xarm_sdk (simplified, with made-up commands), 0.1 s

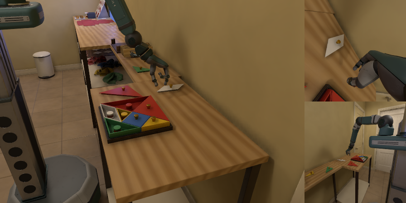R 626 -295 93, -3 -34 -94, 100 -4 -2, 16, tips 15 25 124, 15 69 125, 6 44 74. Base. Camera 255 -1203 532, 30 82 -48, 94 -34 -1
arm.set_servo_cartesian([625.6, -294.7, 92.6, -179.0, 20.1, 88.3])
arm.set_gripper_position(145)
arm.move_thumb(14.9, 24.8, 124.2)
arm.move_index(15.1, 68.7, 125.2)
arm.move_middle(6.0, 43.7, 74.3)
base.move(0.0, 0.0, 0.0)

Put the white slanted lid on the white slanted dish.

arm.set_servo_cartesian([668.3, -250.1, 92.6, -178.3, 22.9, 97.1])
arm.set_gripper_position(143)
arm.move_thumb(14.8, 24.9, 124.2)
arm.move_index(15.0, 68.3, 125.1)
arm.move_middle(5.9, 43.9, 74.5)
base.move(0.1, 0.0, 0.0)
